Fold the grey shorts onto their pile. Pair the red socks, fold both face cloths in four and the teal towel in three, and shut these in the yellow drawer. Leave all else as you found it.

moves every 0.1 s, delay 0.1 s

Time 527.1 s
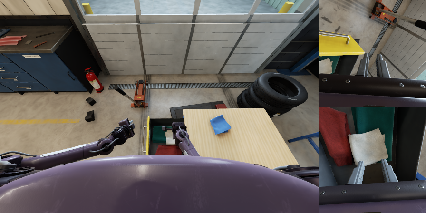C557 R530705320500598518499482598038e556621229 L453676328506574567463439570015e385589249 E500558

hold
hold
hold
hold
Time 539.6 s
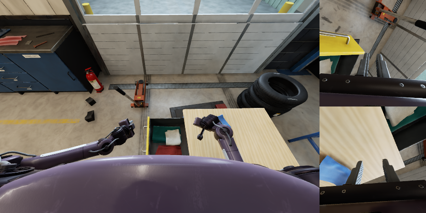C557 R575678324509595530406499533042e582616221 L453675328506574567463439570015e385589249 E500558

R523500502497487493500
R523500503497486493500
R522499503497486493500
R523499503497486493500
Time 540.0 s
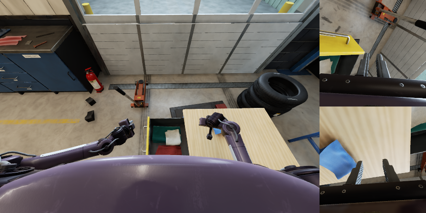C557 R584678326513595528402509515042e587615224 L453675328506574567463439570015e385589249 E500558

R523500503496487493500
R522502503495487493500e517493515
R522507503494488492500e518492518
R521512503493489492500
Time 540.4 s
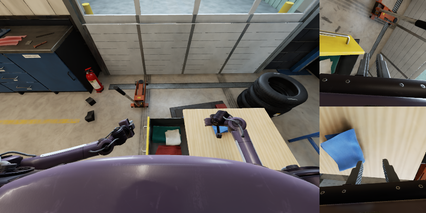C557 R594679327518595525402521494042e595612230 L453676328506574567463439570015e385589249 E500558

R517512503494491494500
R513508502496494496500
R506503499498497498500
R501500498499499499500
